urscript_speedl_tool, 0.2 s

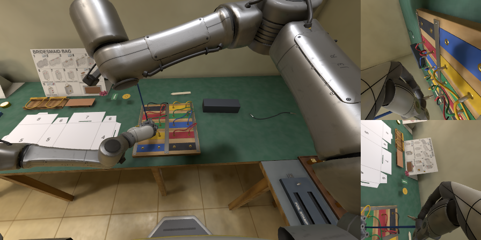R -166 270 413, 31 89 34, -74 1 67, 0, tips 18 43 122, 19 59 123, 7 49 68, -11 46 60. L -159 522 432, -14 36 92, -99 0 -15, 0, tips 19 -44 122, 19 -62 124, 7 -47 71, -11 -45 63. Base. Head -2 49. Camera 629, 0 75 66, 100 0 0

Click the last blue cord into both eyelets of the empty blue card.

speedl(in_tool([0.000, 0.000, 0.000, 0.00, 0.00, 0.00]), a=5) # right
rq_move(255) # right
set_thumb([0.000, 0.000, 0.005]) # right
set_index([0.000, 0.000, 0.000]) # right
set_middle([0.000, 0.000, 0.000]) # right
set_ring([0.000, 0.000, 0.000]) # right
speedl(in_tool([0.001, -0.006, -0.002, 0.00, 0.00, 0.00]), a=5) # left
rq_move(255) # left
set_thumb([-0.003, 0.007, 0.003]) # left
set_index([-0.002, -0.005, 0.003]) # left
set_middle([0.000, -0.003, -0.007]) # left
set_ring([0.000, 0.000, 0.000]) # left
set_base([0.000, 0.000, 0.00])
set_head([0.00, 0.00])
